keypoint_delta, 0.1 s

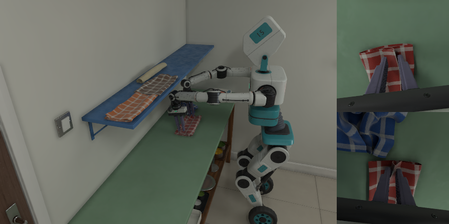R 148 968 1894, 18 98 -7, 91 -19 -36, 13. L 56 967 1670, 18 98 -6, -92 19 35, 24. Base. Camera 999, -2 44 90, 100 4 0

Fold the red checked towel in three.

R495499502458508517532496488 L493499504468505511527495489
